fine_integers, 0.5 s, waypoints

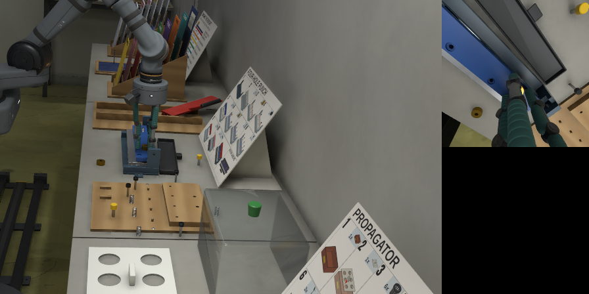R 537 1 60, 0 0 -100, 100 -1 0, 32. Base. Camera 394 -1759 742, 19 92 -35, 98 -16 12
53709,67,5985,22243,22109,-4,3248,0,0,0

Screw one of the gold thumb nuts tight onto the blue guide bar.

53708,110,5970,18912,25092,-57,1552,1,-1,0
